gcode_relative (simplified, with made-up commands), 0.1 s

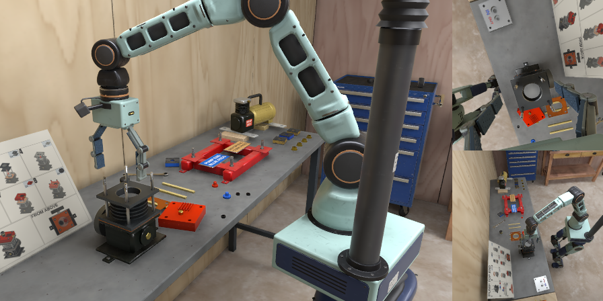R 485 270 228, 1 1 -100, 98 21 1, 124. Base. Camera -294 757 605, 62 -70 -34, -74 -67 2

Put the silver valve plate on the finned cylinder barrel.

G91 G1 X-9.0 Y20.9 Z-6.0
